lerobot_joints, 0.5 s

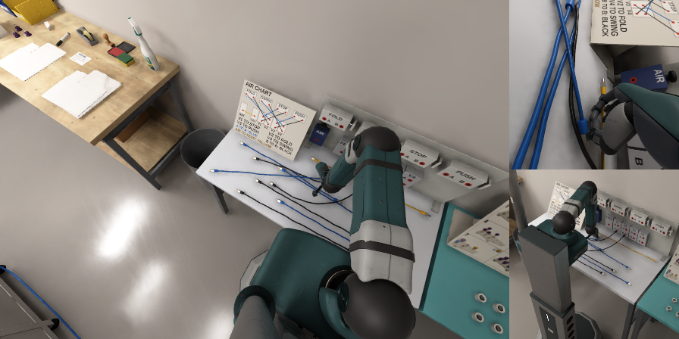R joints -16 84 94 -43 -42, 573 133 853, 34 -32 -88, 67 74 -1, 0, tips 13 43 105, 21 49 107, 7 44 66. Torso joints 915. Base. Camera -6 204 1846, 38 22 -90, 50 -86 0
{"j1.pos": -15.7, "j2.pos": 83.9, "j3.pos": 94.3, "j4.pos": -43.0, "j5.pos": -41.6, "grip.pos": 0, "thumb_x.pos": 13.2, "thumb_y.pos": 43.0, "thumb_z.pos": 105.3, "index_x.pos": 21.0, "index_y.pos": 49.1, "index_z.pos": 106.7, "middle_x.pos": 6.6, "middle_y.pos": 44.0, "middle_z.pos": 66.2, "t1.pos": 915.3, "forward.pos": 0.0, "left.pos": 0.0, "turn_left.pos": 0.0}

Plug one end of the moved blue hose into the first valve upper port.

{"j1.pos": -15.6, "j2.pos": 84.9, "j3.pos": 93.8, "j4.pos": -43.9, "j5.pos": -41.6, "grip.pos": 13, "thumb_x.pos": 17.1, "thumb_y.pos": 25.7, "thumb_z.pos": 107.7, "index_x.pos": 17.2, "index_y.pos": 64.7, "index_z.pos": 108.1, "middle_x.pos": 6.6, "middle_y.pos": 43.7, "middle_z.pos": 73.8, "t1.pos": 915.0, "forward.pos": 0.1, "left.pos": 0.0, "turn_left.pos": 0.0}
